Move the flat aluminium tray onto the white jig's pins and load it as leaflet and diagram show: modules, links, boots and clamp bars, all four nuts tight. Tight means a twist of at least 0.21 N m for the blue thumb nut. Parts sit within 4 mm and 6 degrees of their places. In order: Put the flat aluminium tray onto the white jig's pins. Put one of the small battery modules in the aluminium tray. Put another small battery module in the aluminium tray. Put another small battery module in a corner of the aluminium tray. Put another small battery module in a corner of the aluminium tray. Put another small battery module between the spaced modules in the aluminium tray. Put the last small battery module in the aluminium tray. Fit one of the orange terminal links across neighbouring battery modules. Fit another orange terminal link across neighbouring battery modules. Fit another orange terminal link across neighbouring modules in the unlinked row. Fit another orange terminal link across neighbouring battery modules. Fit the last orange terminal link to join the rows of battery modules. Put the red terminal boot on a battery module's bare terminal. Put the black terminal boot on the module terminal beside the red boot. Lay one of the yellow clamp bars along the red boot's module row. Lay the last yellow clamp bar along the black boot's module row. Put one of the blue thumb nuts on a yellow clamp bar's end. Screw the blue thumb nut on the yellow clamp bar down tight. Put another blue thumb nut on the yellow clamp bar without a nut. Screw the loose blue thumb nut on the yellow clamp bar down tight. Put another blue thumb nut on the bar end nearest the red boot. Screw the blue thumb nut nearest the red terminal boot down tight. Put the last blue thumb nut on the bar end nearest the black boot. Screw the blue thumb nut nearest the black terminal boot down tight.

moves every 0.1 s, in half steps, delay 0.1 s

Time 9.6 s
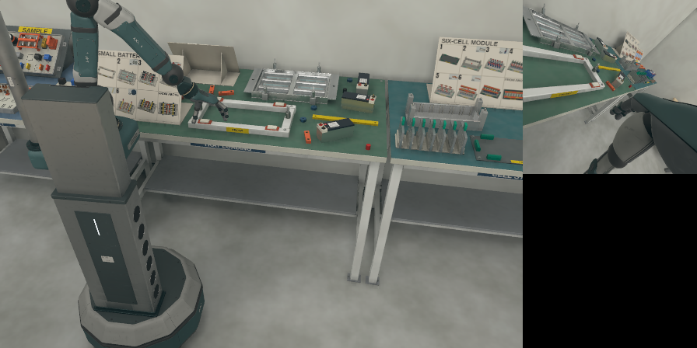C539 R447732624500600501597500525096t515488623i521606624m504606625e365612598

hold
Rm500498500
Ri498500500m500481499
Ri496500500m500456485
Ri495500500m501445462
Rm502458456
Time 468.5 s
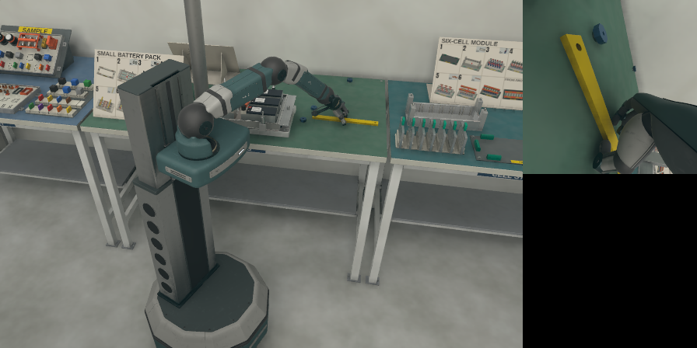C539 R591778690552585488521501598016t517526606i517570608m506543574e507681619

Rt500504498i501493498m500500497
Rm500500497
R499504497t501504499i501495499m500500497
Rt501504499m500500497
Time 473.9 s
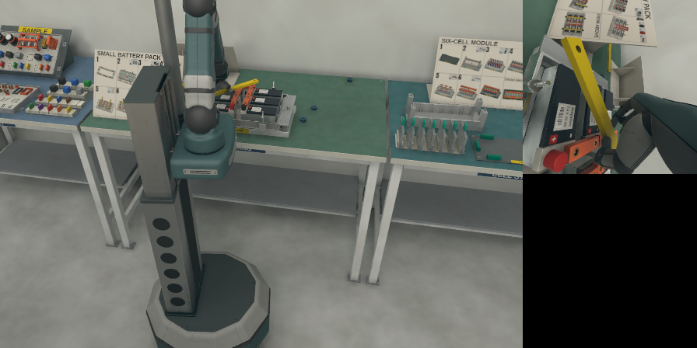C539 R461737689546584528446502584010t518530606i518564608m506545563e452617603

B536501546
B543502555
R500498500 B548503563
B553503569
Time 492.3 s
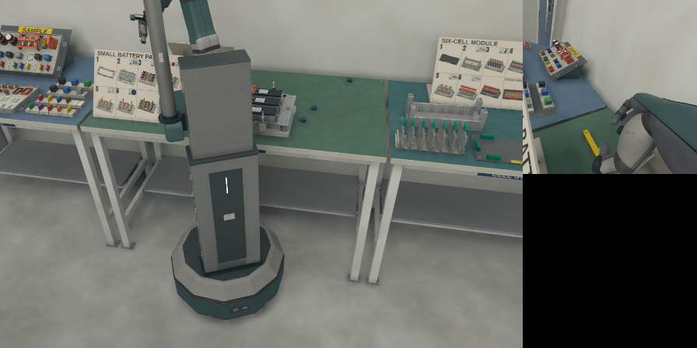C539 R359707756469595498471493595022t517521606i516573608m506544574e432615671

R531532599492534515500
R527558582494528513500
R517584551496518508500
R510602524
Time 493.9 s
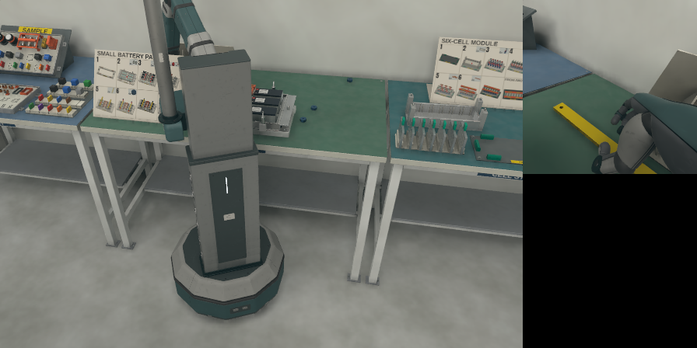C539 R365766779458591500499499600022t517521606i516573608m506544574e413645711

hold
hold
R502498499
hold
R500498500
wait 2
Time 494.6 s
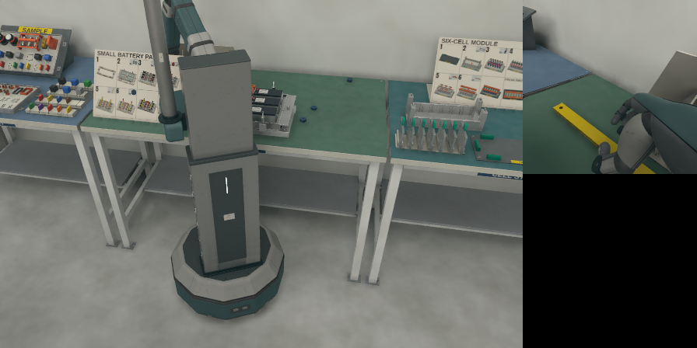C539 R365766779458591500499499600022t517521606i516573608m506544574e413645711

hold
R501518504
R503536508
R503546509499500498500
R503546508
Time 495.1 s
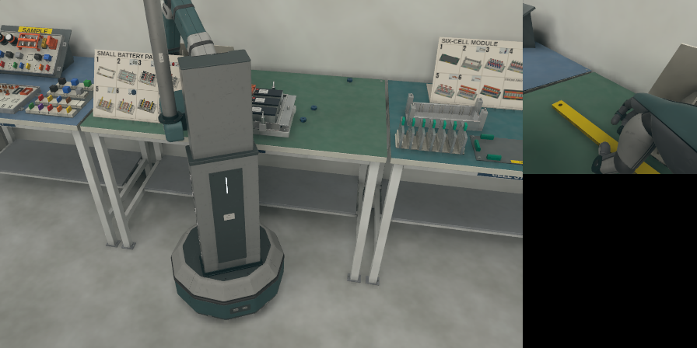C539 R365770780458591500499499600022t517521606i516573608m506544574e412648713

R503540503
R503530501
R503516501
hold
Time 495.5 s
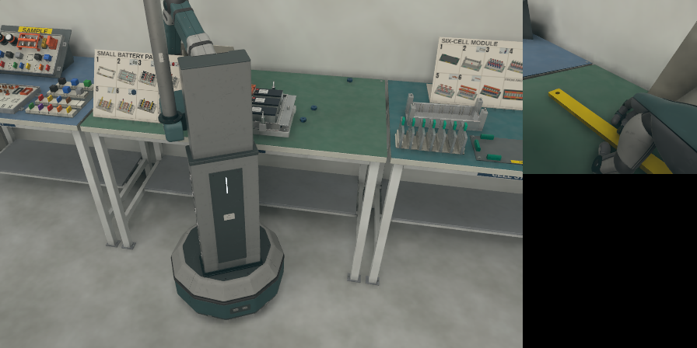C539 R366778781459591500499499600022t517521606i517573607m506544574e411654717

Rt500510501i501489501
R500506500
Ri501493500
R501508502t500504500i500499499
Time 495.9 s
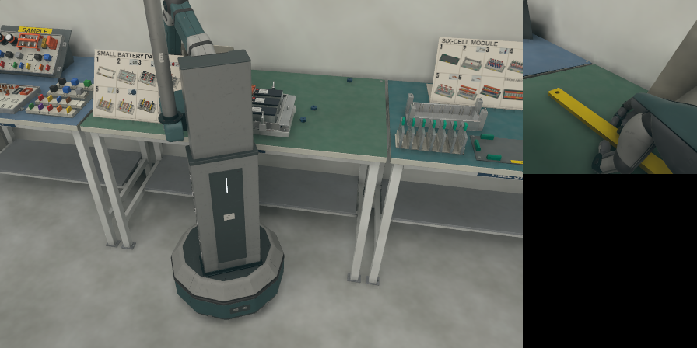C539 R366778781459591500499499600015t518525607i517566608m506544574e411654716

Rt499498499i500498498m500500499
Rt499500498i501495497m500500497
Rt499502498i501494497
Rm500500497
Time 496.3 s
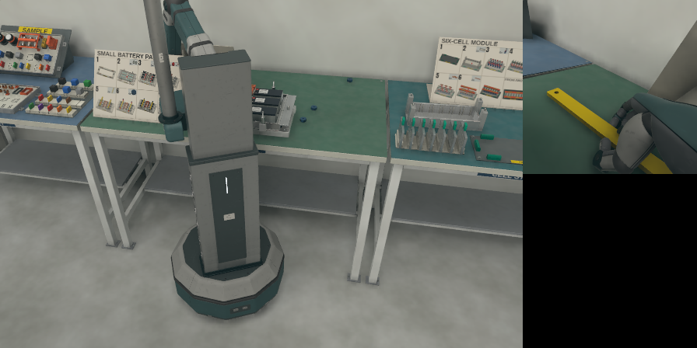C539 R366779781459591500499500600013t518526605i518564607m506544573e411654717

Rt499505499i501494498m500500497
Rt499505499i501493498m500500497
Rm500500497
Rm500500497
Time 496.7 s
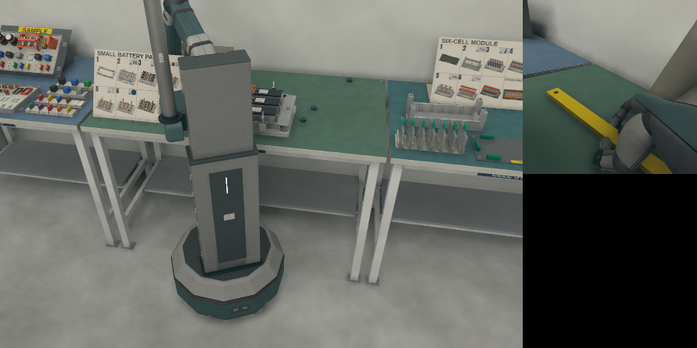C539 R366779781459591500499499600011t519528606i518563607m506544569e411654717

hold
R501502502m500500497
R501494502
R501482502
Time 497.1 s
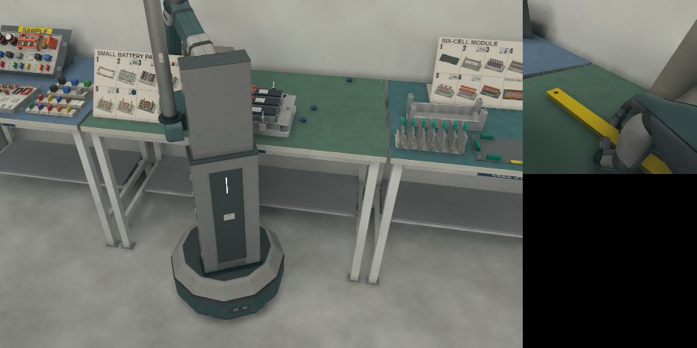C539 R366778781459591500499500600010t518528606i518564608m506544564e411654716

R498468501i501492497m500501498
R499464498
R500466500
R500476500
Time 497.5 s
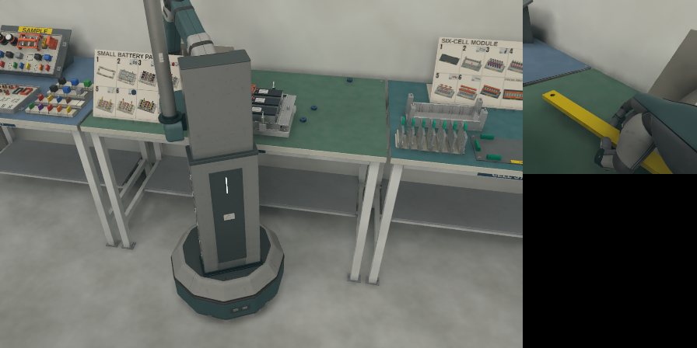C539 R366772781459591500499499600010t518529606i518564608m506545563e412650714

R500488500
hold
hold
R500468500
